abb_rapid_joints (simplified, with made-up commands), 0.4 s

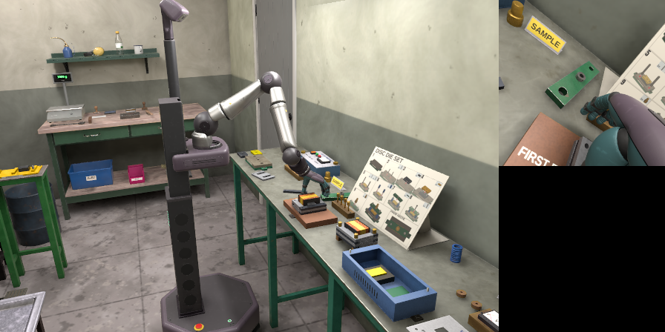R joints 15 60 -32 103 -69 -48 52, 494 -248 910, 1 3 -100, 100 4 2, 89, tips 16 -5 125, 21 99 126, 4 99 125, -13 99 122, -27 98 105. Torso joints 814. Base. Camera -168 -1754 1625, 22 92 -33, 97 -25 -4
MoveAbsJ [15.1,59.8,-32.2,103.4,-68.9,-48.0,51.5], v10, fine, tool0;
g_MoveTo 88.9;
Set_thumb [15.8,-5.2,124.5];
Set_index [21.2,98.8,125.5];
Set_middle [4.1,98.6,125.2];
Set_ring [-12.7,99.1,121.7];
Set_little [-27.4,98.4,105.5];
Set_torso [813.7];
Set_base [0.0,0.0,0.0];

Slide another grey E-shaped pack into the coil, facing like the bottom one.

MoveAbsJ [15.5,59.9,-32.3,103.1,-69.1,-48.2,51.6], v10, fine, tool0;
g_MoveTo 87.9;
Set_thumb [14.0,-5.0,124.5];
Set_index [21.1,99.2,125.5];
Set_middle [4.1,99.1,125.1];
Set_ring [-12.7,99.3,121.7];
Set_little [-27.4,98.6,105.4];
